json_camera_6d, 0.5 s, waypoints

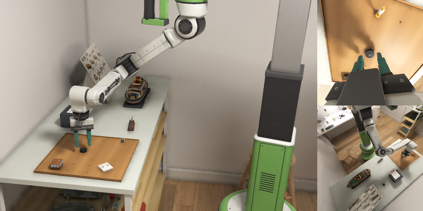R -329 163 1663, -2 92 39, 97 -8 24, 41. Base. Camera 1692, 2 -92 -39
{"arm": {"position": [-0.329, 0.163, 1.663], "rotation": [-0.254, -0.379, 0.890, 0.967, -0.085, 0.240], "gripper": 0.041}, "base": [0.000, 0.000, 0.000]}

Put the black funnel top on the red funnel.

{"arm": {"position": [-0.332, 0.187, 1.674], "rotation": [-0.254, -0.379, 0.890, 0.967, -0.085, 0.240], "gripper": 0.038}, "base": [0.000, 0.000, 0.000]}
